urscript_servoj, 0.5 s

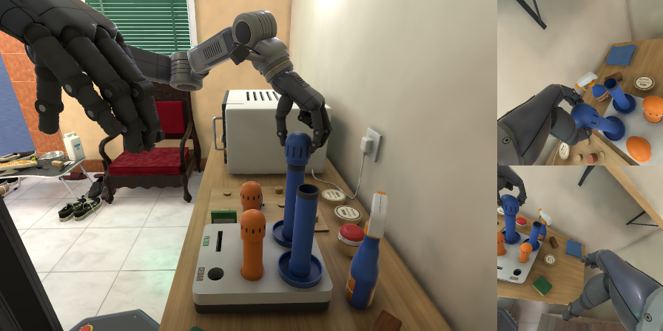R joints 85 104 -35 137 104 -110 81, 290 -270 412, 0 1 -100, 90 -44 0, 96, tips 15 -12 123, 21 106 124, 4 106 125, -13 107 122, -28 104 102. L joints 9 80 -66 71 62 -72 14, 585 -61 298, 0 0 -100, -74 67 0, 45, tips 16 -17 124, 24 -77 125, 6 -76 125, -10 -43 55, -22 -42 51. Torso joints 568. Base. Camera 384 -543 488, 18 89 -43, 98 -20 0
servoj([1.4922, 1.8137, -0.6023, 2.3910, 1.8152, -1.9283, 1.4168]) # right
rq_move(0) # right
set_thumb([0.015, -0.012, 0.123]) # right
set_index([0.021, 0.106, 0.124]) # right
set_middle([0.004, 0.106, 0.125]) # right
set_ring([-0.013, 0.107, 0.122]) # right
set_little([-0.028, 0.104, 0.102]) # right
servoj([0.1582, 1.3893, -1.1576, 1.2339, 1.0904, -1.2579, 0.2466]) # left
rq_move(136) # left
set_thumb([0.016, -0.017, 0.124]) # left
set_index([0.024, -0.077, 0.125]) # left
set_middle([0.006, -0.076, 0.125]) # left
set_ring([-0.010, -0.043, 0.055]) # left
set_little([-0.022, -0.042, 0.051]) # left
set_torso([0.568])
set_base([0.000, 0.000, 0.0000])

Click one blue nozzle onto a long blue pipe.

servoj([1.4898, 1.8137, -0.6090, 2.3887, 1.8099, -1.9264, 1.4152]) # right
servoj([0.1678, 1.3376, -1.1725, 1.2348, 1.0649, -1.2215, 0.2360]) # left
rq_move(176) # left
set_thumb([0.018, -0.051, 0.114]) # left
set_index([0.022, -0.058, 0.121]) # left
set_middle([0.005, -0.060, 0.121]) # left
set_ring([-0.010, -0.044, 0.055]) # left
set_little([-0.021, -0.042, 0.051]) # left
set_base([0.000, 0.000, -0.0001])
